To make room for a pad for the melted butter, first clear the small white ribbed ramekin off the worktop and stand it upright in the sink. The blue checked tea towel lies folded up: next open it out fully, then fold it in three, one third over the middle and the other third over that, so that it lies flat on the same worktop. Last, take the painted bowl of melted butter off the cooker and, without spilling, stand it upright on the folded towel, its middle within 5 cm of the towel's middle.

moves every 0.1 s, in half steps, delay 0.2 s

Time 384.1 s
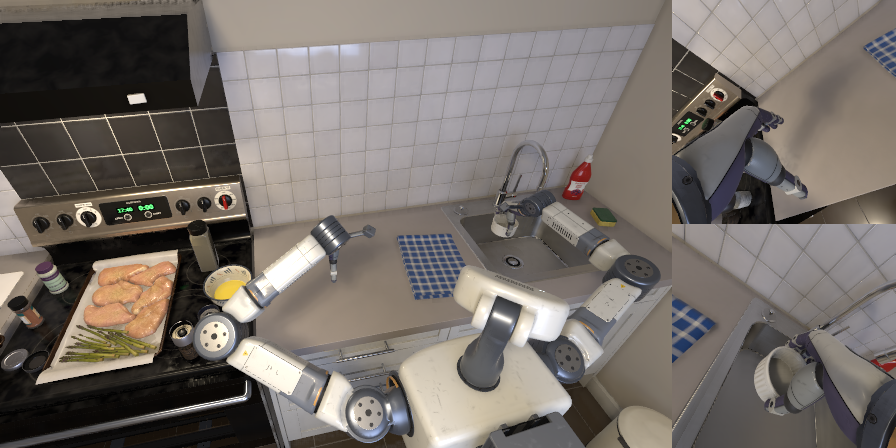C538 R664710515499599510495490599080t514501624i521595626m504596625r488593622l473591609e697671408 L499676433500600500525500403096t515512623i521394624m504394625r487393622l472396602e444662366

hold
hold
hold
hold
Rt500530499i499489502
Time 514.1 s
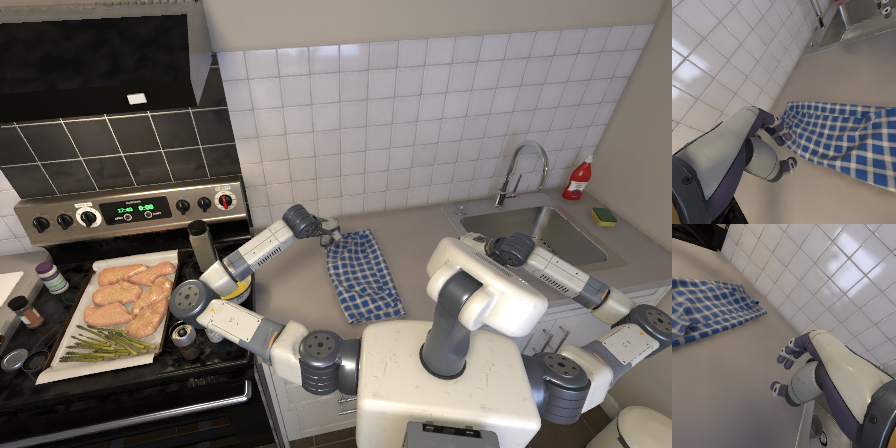C538 R595701457488597522452475584023t516529624i523568625m506566625r490540565l479539559e677678378 L496687464504599509450510414021t515471623i523435625m506436625r490460566l479461559e420666392

R405526472486498492500t500507498i500497499m500496499r500500499l500500499 L521548600493508507500t500495499i500502500m500502500r500500499l500500499
R403526471486496492500t499494502i500501501m500502501r500500501l500500501 L521550600493510507500t499504501i501498500m500497501r500500501l500500501
R406526470488496493500 L522550598491510506500t500502501i500499500
R406524470488498493500m500503501e428502564 L522548598493508507500e574506566
R404524469488498493500 L522546598493508507500
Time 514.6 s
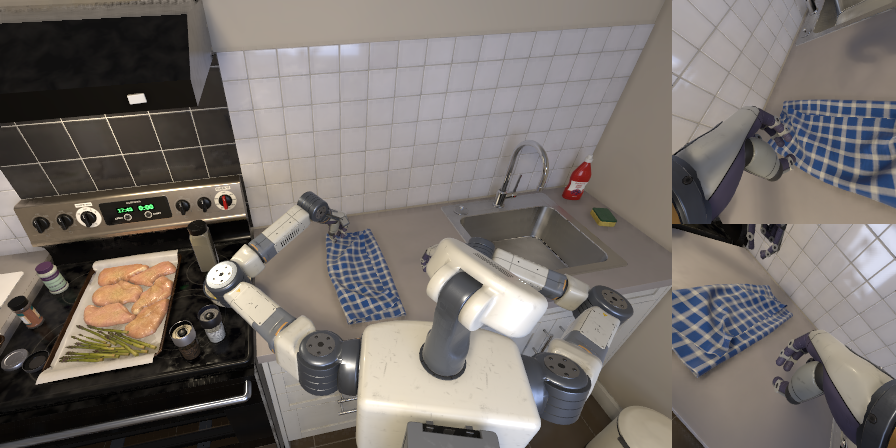C538 R572708449494599510449488585019t515531623i523565625m506564625r490540566l478539560e662681396 L502700489499600501443500418020t515470623i524435625m506435625r490460566l478461559e436671411

R407524471488496493500 L522546598494508506500
R412528472487496494500 L522546595494508506500
R417528475487498494500 L518548589494508506500
R434538478490498494500 L516552570495506504500
R453548485493498496500 L511560547498504503500
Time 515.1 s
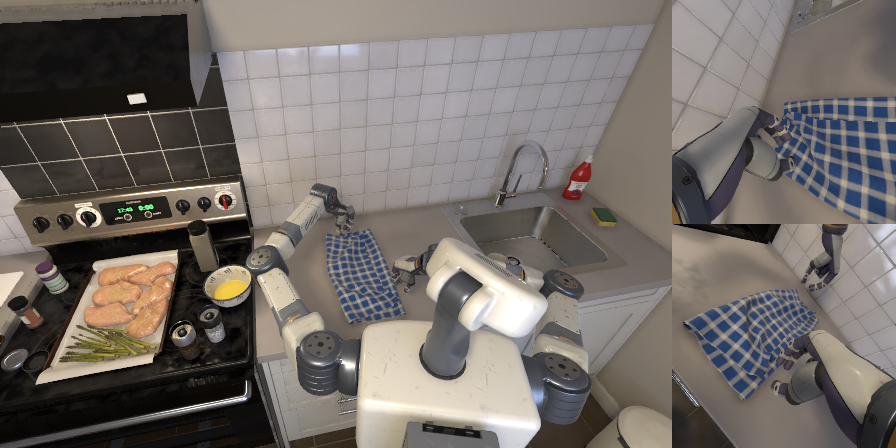C538 R548714441500600500446501584024t515527625i523566626m506566625r490540566l478539560e641683410 L507712513493600494437491423024t515472624i523434625m506434625r490460567l478461560e462672427

R475562492 L505566526
R489566495e495530492 L502568513
R498560499 L500560504500500500500
R500548500 L499548502
R500536500 L500534500
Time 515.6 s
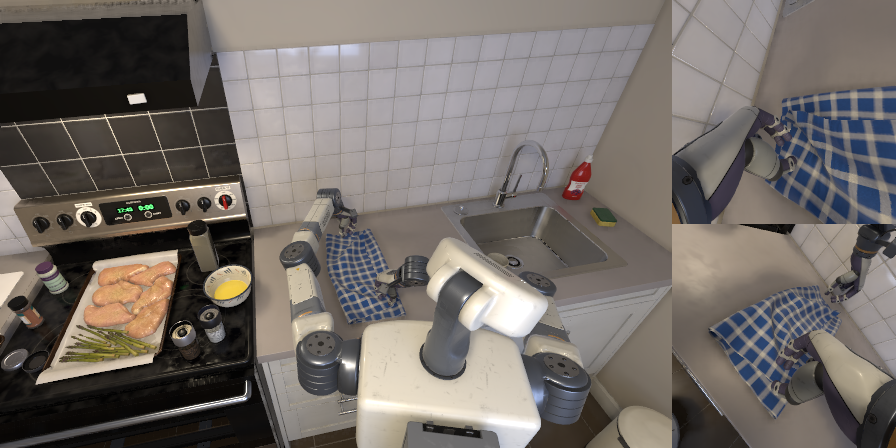C538 R540726438503600495445506584024t515527625i523566626m506566625r490540566l478539560e634688411 L509726522491599492435488425024t515472624i523434625m506434625r490460567l478461560e475675431

R500526500 L500526500
R500514500 L500514500
hold
hold
Ri501500500
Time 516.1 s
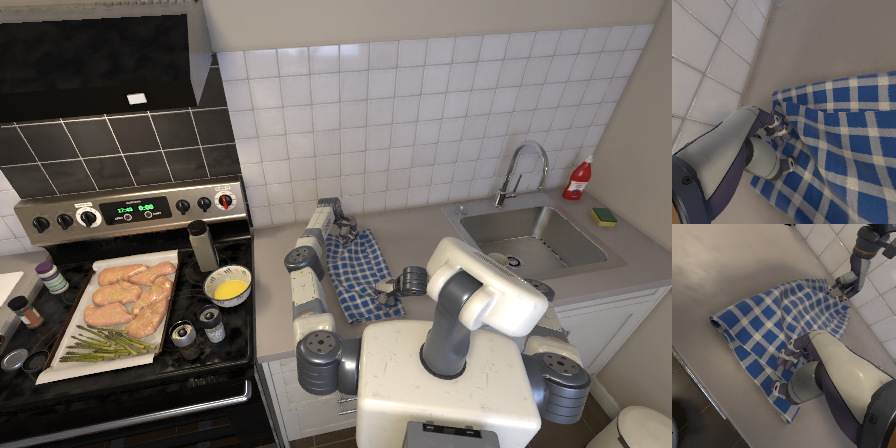C538 R540735439503600495446505584024t515527625i523566625m506566625r490540566l478539560e635693409 L509735522491599492435488425024t515472624i523434625m506434625r490460567l478461560e477679431

L500502500
hold
Ri500501500
hold
R502502497500502500500m500501500 L501502503500498500500i501500500
R502502492500506500500 L500502507500494500500
R504502486500512500500 L503502511500490500500
R504502482498514499500 L503500514500488500500
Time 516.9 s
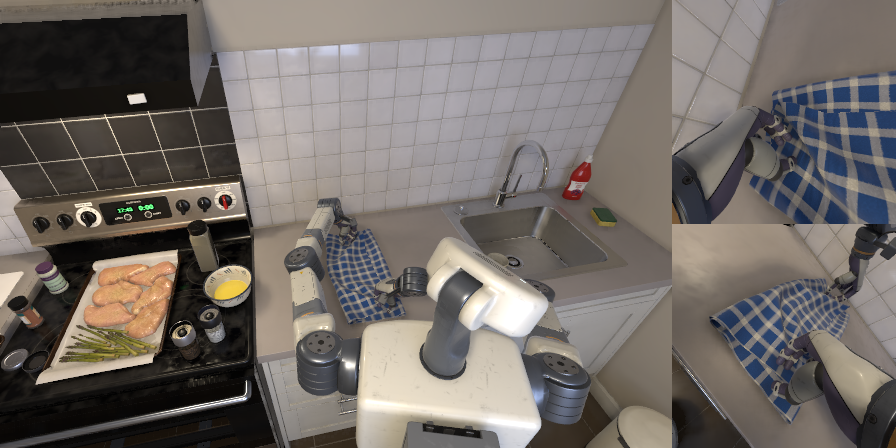C538 R540735438502600496447505585025t515527625i524567625m506567625r490540566l478539560e635693409 L509735523491599492436488424024t515473624i524434625m506434625r490460567l478461560e478679431

R504502482498514499500 L505500515500488500500i500499501
R505502480498514499500 L505500515500488500500i500498501m500500501
R505502480498516499500 L507500516502488501500
R505502480500516500500i500498500 L504502516501488503500
R504504482500514500500 L503502514499488502500i500498500
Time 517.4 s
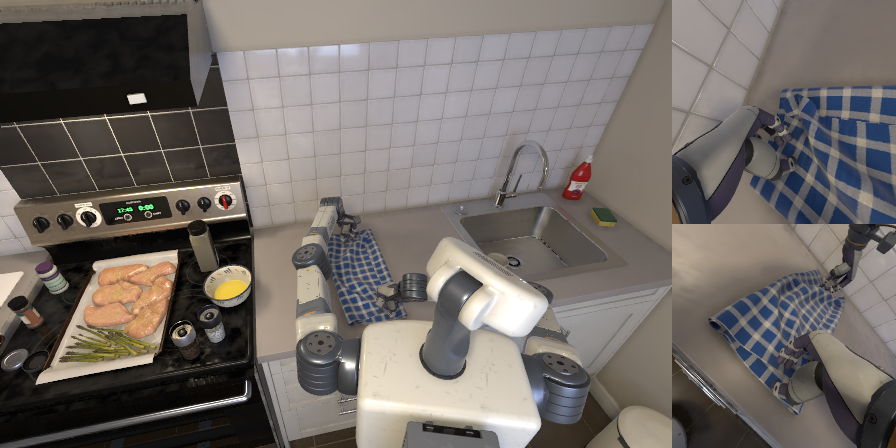C538 R541735434502600495458505591026t515527625i524569626m506567625r490540566l478539560e634695409 L510735526492599491445488417023t515473624i524435626m506434625r490460567l478461560e484678432

R504504486498510499500i500497499m500499500 L503502511500490500500i500497500m500499500
R502504489498506499500i500496499 L502502508
Ri500495499 Lm500498500
Li500497501
Ri499497500
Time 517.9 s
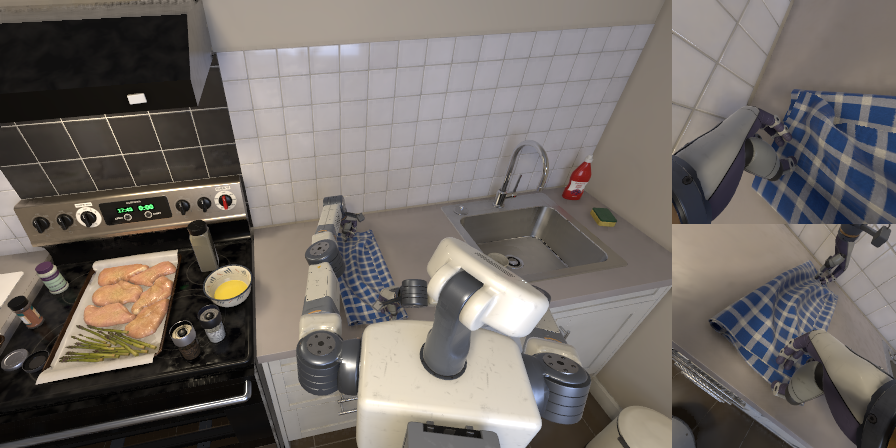C538 R542735431501600496466504594025t515527625i524567625m506566625r490540566l478539560e633696409 L511735528493599491450488414024t515473624i524434625m506434625r490460567l478461560e493675433

R500502500498500499500
hold
hold
hold
R501488498i500499500 L498486499
R502470501e498478511 L498470496
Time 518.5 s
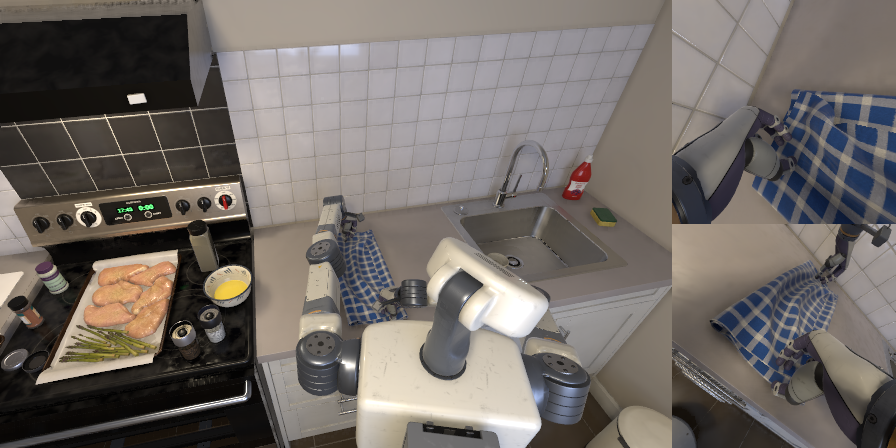C538 R541735431501600495466505594024t515527625i523565625m506566625r490540566l478539560e633696409 L511735528493599491450488414024t515473624i524434626m506433625r490460567l478461560e493675433

R501452505500496500500i500501500 L490454489500502500500i500500499
R504444512500492500500i500502500 L484448481501506498500i500502499m500501500e421488494
R515444526500480500500 L470444468502516497500
R522444541500470500500 L462444455504526493500
R526450546500466500500 L456448452504528493500
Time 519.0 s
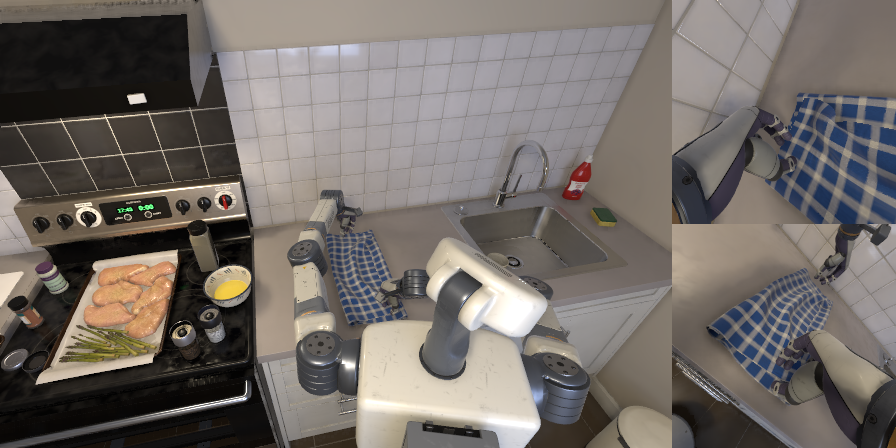C538 R543724433502600495460505591025t515527625i523566625m506566625r490540566l478539560e635689411 L507724525493599492446489417024t515472624i524433625m506434625r490460567l478461560e475674431

R522456541500470500500 L459456456504526493500
R516468531500476500500 L469468467501520494500
R511476523500484500500 L479478478500514496500
R507490511500492500500 L490490489501508498500
hold
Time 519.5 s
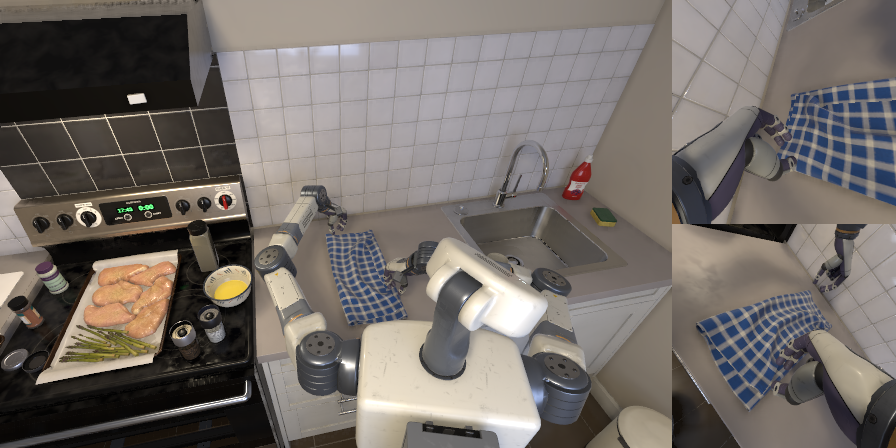C538 R548714442503600496439505579025t515527625i523566625m506566625r490540566l478539560e641682410 L499714515496600496430495428024t515473624i524433625m506434625r490460567l478461560e457674425

L500500500
R500500500
hold
R495502511500496500500 L501502494497502501500
R489504529498488499500 L503504483497504501500
R481506554498478496500 L504508467499508502500
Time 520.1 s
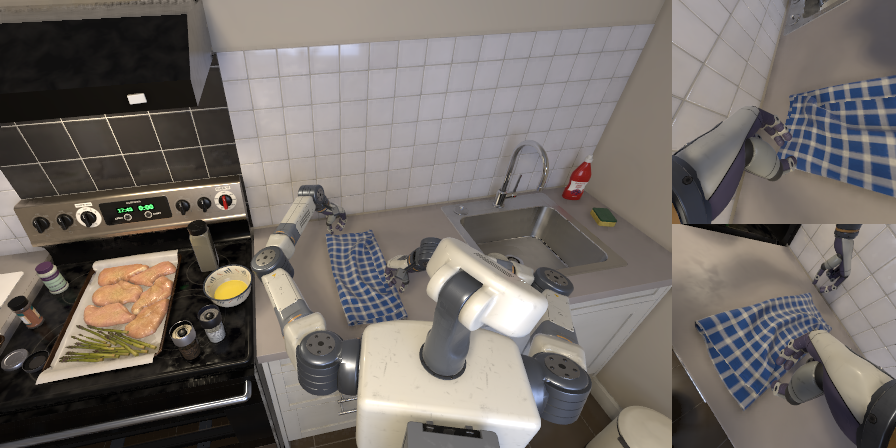C538 R548714443503600496438505578025t515527625i523566625m506566625r490540566l478539560e641682410 L498713514496600496429495430024t515473624i524433625m506434625r490460567l478461560e456674424

R472508581498470496500 L504510451498512503500
R466510598498464496500 L503510441497514505500e457506474
R463512606498460496500 L506512436495516504500e459500475
R465510607498458496500 L506512436495516504500
R465510603498460496500 L507512439495514504500
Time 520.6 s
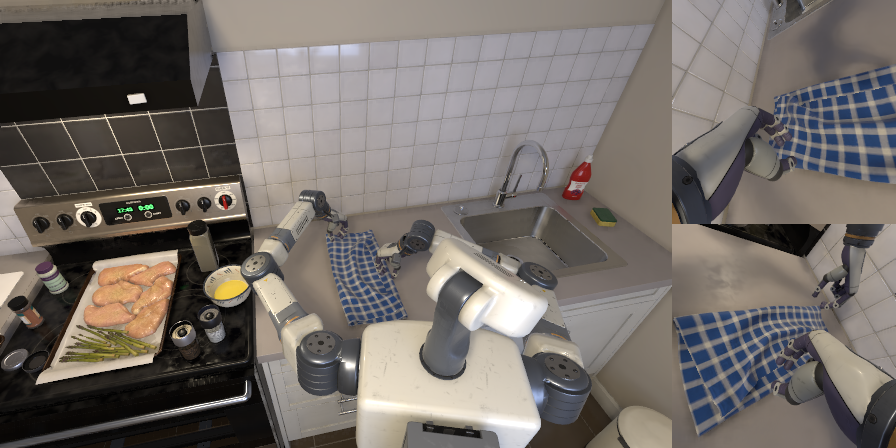C538 R541716463508600494420510559025t515527625i523566625m506566625r490540566l478539560e629680415 L500716502493600495423491437024t515473624i524433625m506434625r490460567l478461560e447675419

R469512593499464497500 L507512443496514502500
R474514573499470497500e403468513 L505514454496512502500
R480516556499474497500e412464505 L503516464496510502500
R484514549501478498500e405464503 L503516472496508502500
R488528539501484498500e408482493 L503528476
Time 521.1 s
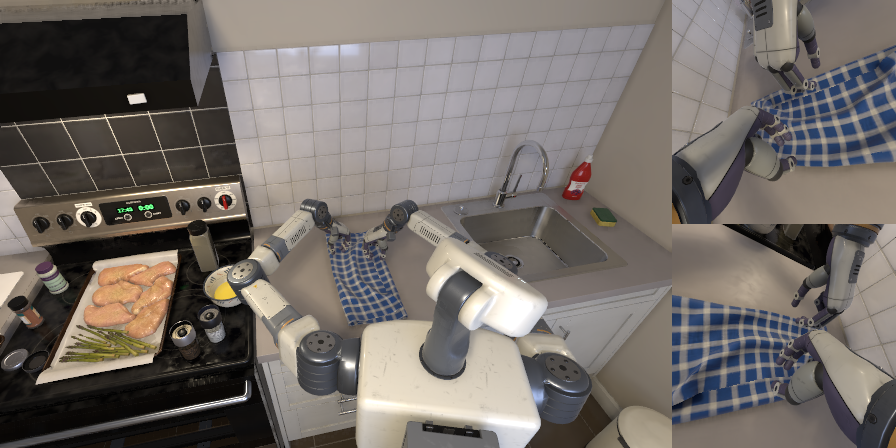C538 R534719485513599495406514532025t515527625i523566625m506566625r490540566l478539560e603674419 L501719489489599493416487447024t515473624i524433625m506434625r490460567l478461560e440677414

R493550526e431502491 L502550485500502500500
R496564514 L500564493
R499558506 L501558498
R501544503 L502542501
R502532501 L501530498
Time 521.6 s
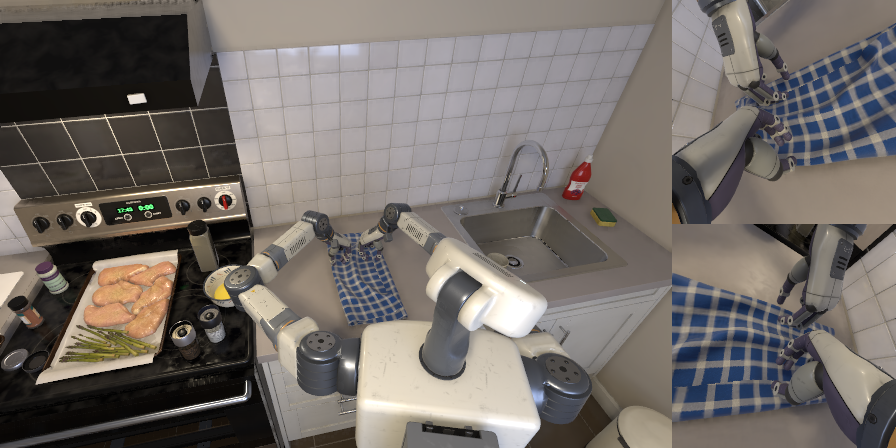C538 R532730490514599496404514526025t515527625i523566625m506566625r490540566l478539560e587674417 L501730486488599493415486449024t515473624i524433625m506434625r490460567l478461560e439681412

R500520500 L500518500
L500510500
hold
hold
hold
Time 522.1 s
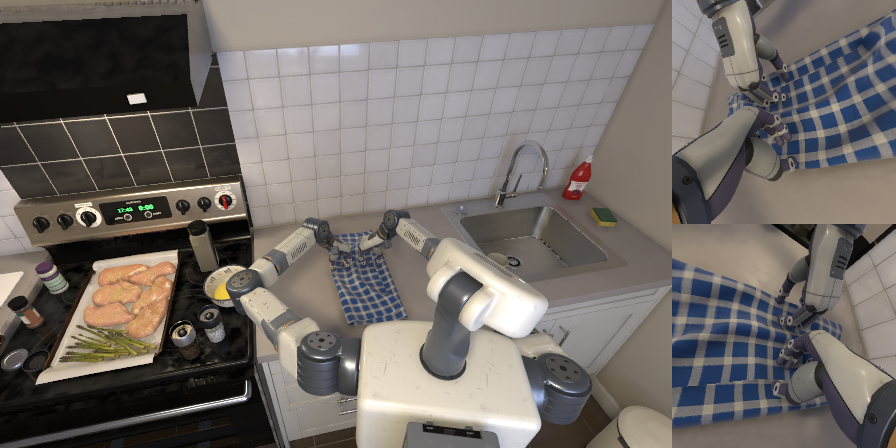C538 R532734491514599496404514526024t515527625i523566625m506566625r490540566l478539560e585676417 L501735486488599493415487449024t515473624i524434625m506434625r490460567l478461560e439683412

R502502501 Li500500501m500499500
R504502500i501501500 L500504500
R509502501m500501500
R512504503
R514502504
R516502505
R518504504m500500501
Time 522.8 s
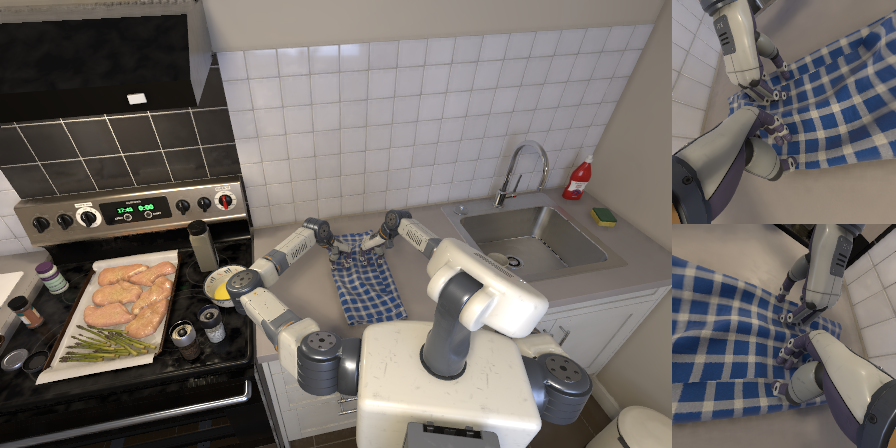C538 R534734491513599496404514526025t515527625i524567625m506567625r490540566l478539560e587677417 L502735486489599493415487449024t515473624i524435626m506433625r490460567l478461560e439683411

R514504504 Li500498500
R512502503i499499500 Lt500501500
R510504504
hold
Rm500499499
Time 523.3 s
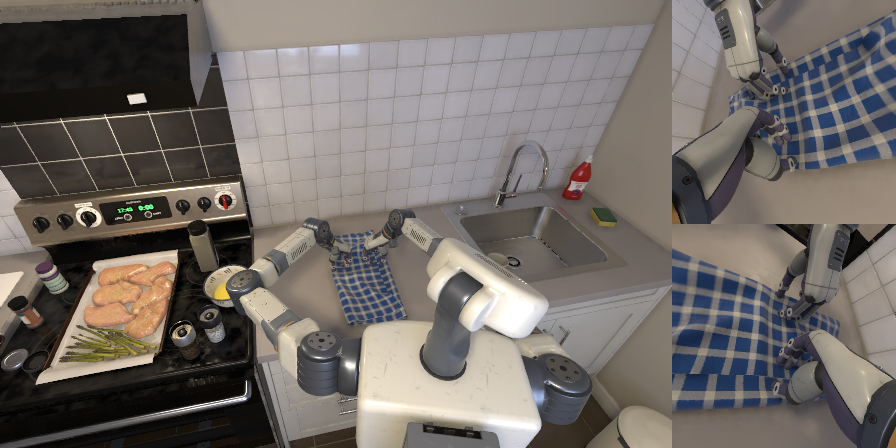C538 R537734491513599497404514526026t515527625i524567625m506567626r490540566l478539560e591677418 L502735485489599493415487449024t515473624i524434625m506433625r490460567l478461560e439683411

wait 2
R503486502i500499500m500499500 L497486501
R506466501 L493468500
R511446497502502501500e550474510 L491448504500498500500
R517438484501504503500e576470509 L486440503501496498500t500499500i500501500
R530444469501510505500e609484506 L481440507504492498500
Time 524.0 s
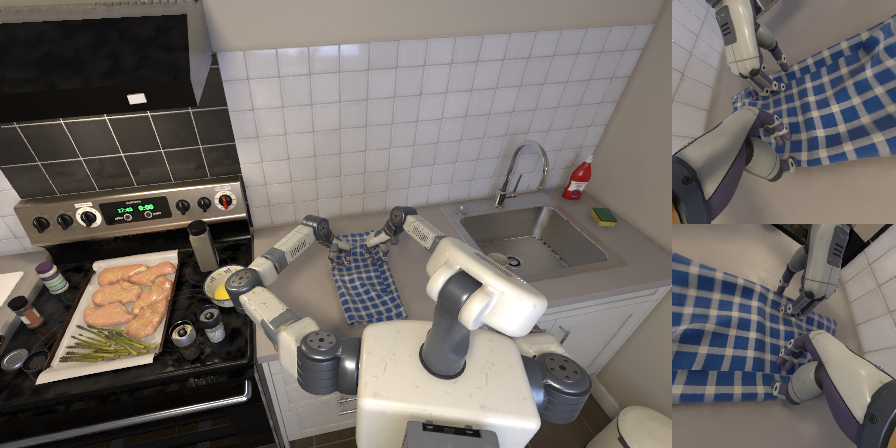C538 R538729492513599497405514526025t515527625i524566625m506566625r490540566l478539560e595675419 L500729486489599493415486448026t515473624i524433626m506433625r490460567l478461560e439681411

R539452456503516507500e623498498 L477450511505488496500
R547454447504520509500e632500487 L472452518505484491500
R550450437503522511500e628490478 L466450521506480490500
R553448432503524511500e622486469 L464446520506480490500
R551450433504522509500e605484466 L465448519507482493500
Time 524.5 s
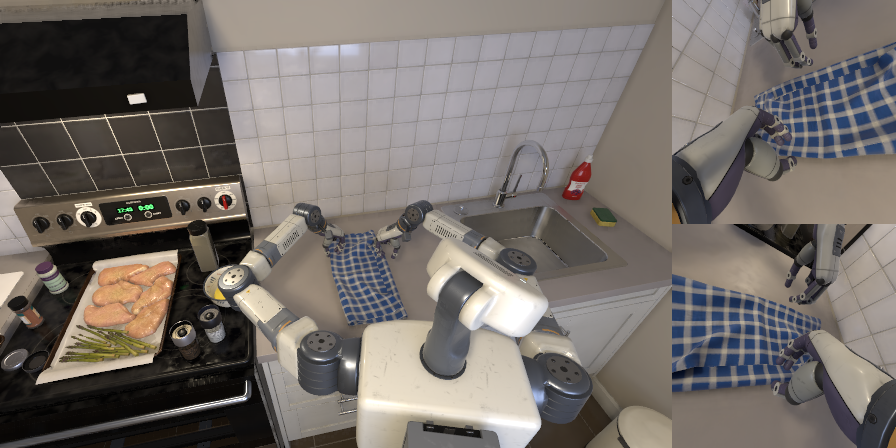C538 R547717482508600498408508538025t515527625i524566625m506566625r490540566l478539560e619673418 L495717489494600495420492440024t515472624i524434626m506433625r490460567l478461560e436677410

R542458443502518508500e580484469 L472456516506484494500
R528470461500512507500e555488475 L478472513505488496500
R516482477500508504500 L488482509502494497500
hold
R501498498 L499498502
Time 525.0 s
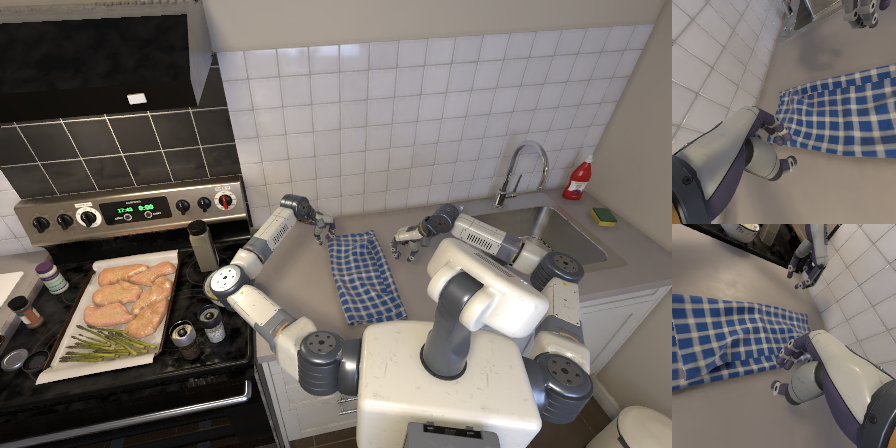C538 R557706468500600500415500553024t515527625i524566625m506566625r490540566l478539560e645669410 L488706493500600500429500429024t515472624i524434626m506433625r490460567l478461560e432674407

hold
R500500500
R499502497 L502502501500498500500
R494506487500506500500 L512506512500494500500
R488512474498512499500 L527512526499490502500
R479520454498520499500 L547520545498486503500
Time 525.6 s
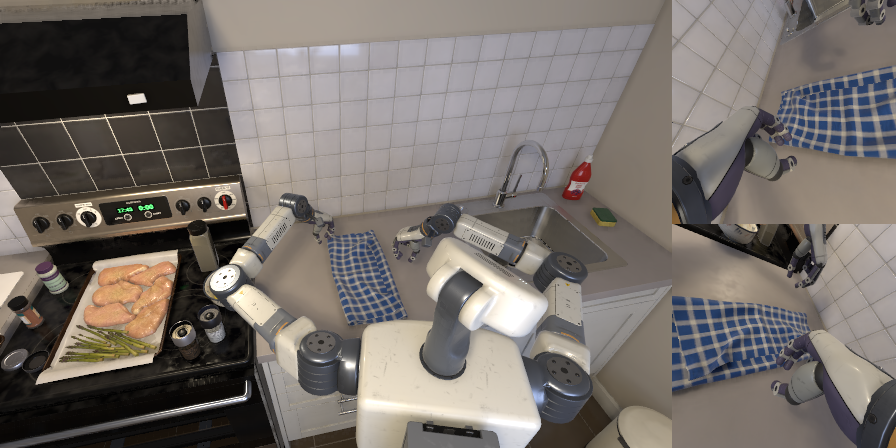C538 R558706468500600500415500553024t515527625i524566625m506566625r490540566l478539560e645668410 L488706493500600500430500429024t515472624i524434626m506433625r490460567l478461560e433674408

R471526440498526496500 L561526561497480505500
R465530427498532496500 L572532570496476507500e582496564
R464532424495534497500 L576530575496474507500e596492566
R462532420495536497500 L577530577496472507500e608490561
R462534420495536497500 L577532577496472507500
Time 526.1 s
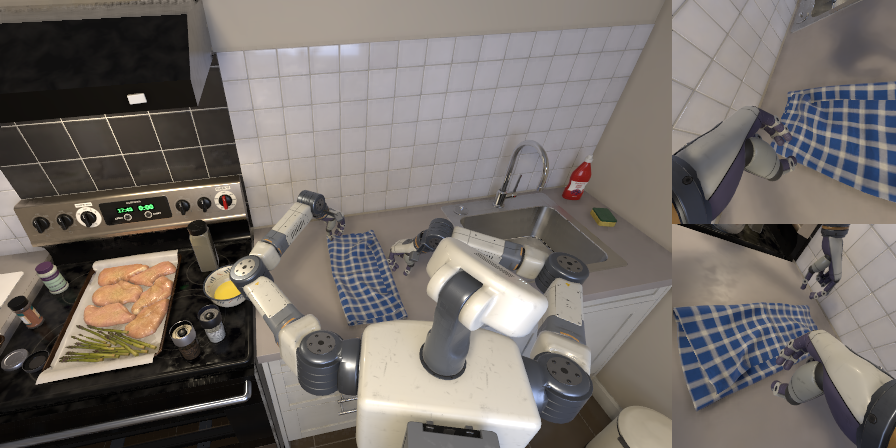C538 R551712454502600498428503570024t515527625i524566625m506566625r490540566l478539560e645669410 L502712507497600496442495419024t515472624i524434626m506433625r490460567l478461560e450674421

R465536427497534498500 L571538572499474506500
R469542436497532498500 L562544564499476506500
R478552456498522499500e465526511 L543554545500484504500
R487564478e484528504 L521562522501492503500
R497560493e492532498 L505562508
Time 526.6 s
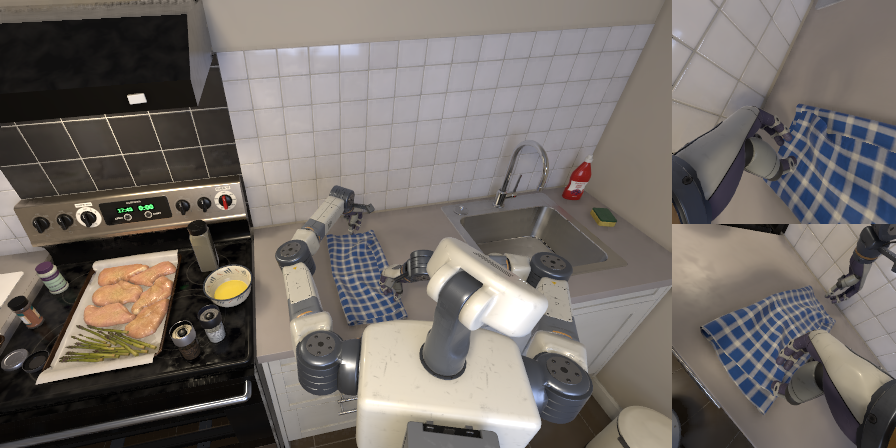C538 R542721436503600494452507587024t515527625i524566625m506566625r490540566l478539560e636673413 L519721524493599491461490408024t515472624i524434626m506433625r490460567l478461560e480673432

R498548499e498528496 L501550503
R500534500 L500534500
R501526498 L500524500
R501514498 L501514498
L500506500
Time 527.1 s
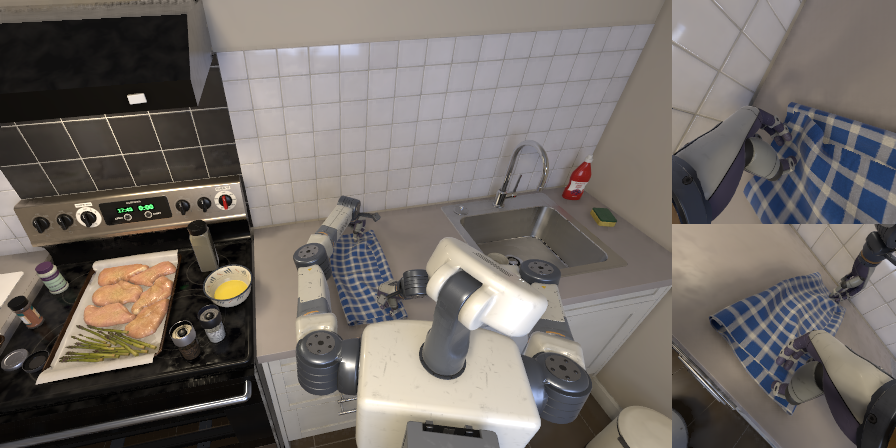C538 R542733434503600494453507588024t515527625i524566625m506566625r490540566l478539560e636678413 L520733526493599492463490408024t515472624i524434626m506433625r490460567l478461560e483678432

Rm500501500
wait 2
R499502497498502499500i500501500 L498502503500498500500
R499504495498504499500 L497502505500496500500
R496504491500506500500 L498502508500492500500i500499500
R498502487500508500500 L496502510500492500500
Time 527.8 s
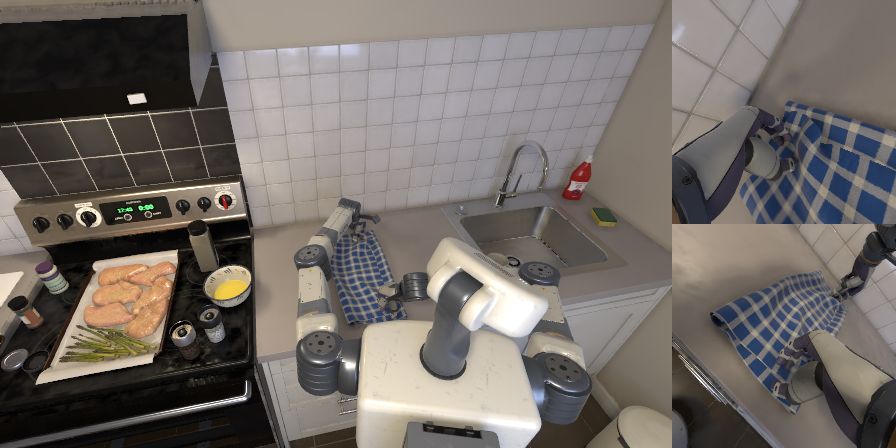C538 R542735434503600494454507588025t515527625i524566625m506566625r490540566l478539560e636679413 L521735526493599492463490407024t515472624i524434625m506433625r490460567l478461560e484679432

R498502485498508499500m500500501 L495502511500490500500
R497502486498508499500 L493502512500490500500
R497504486500508500500i500499500 L495502511500490500500i500498500
R497504486500508500500 L496502510500492500500
R498504487498506499500 L496502510500492500500i501497500
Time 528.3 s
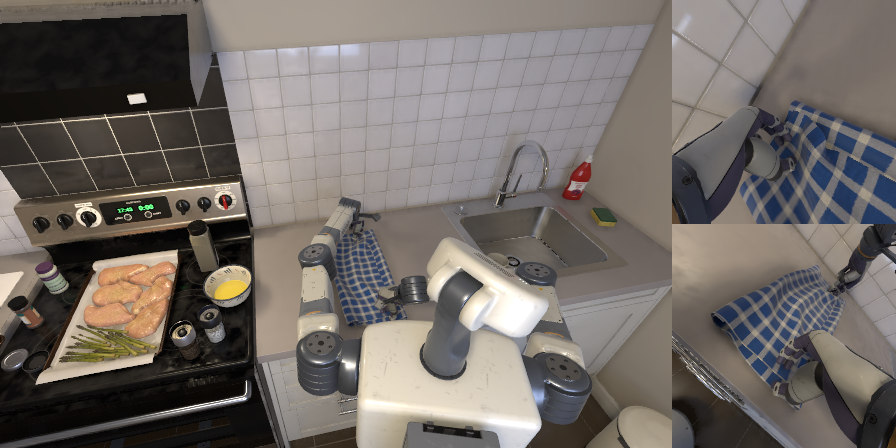C538 R541735431503600494460507591026t515527625i524567625m506567626r490540566l478539560e634681413 L520735528494599492471490405023t515472624i523435625m506434625r490460567l478461560e489678432

R497504489498506499500i500498500 L498502508500494500500i501497501
Rm500499500 L499502506
hold
Li500497501
hold
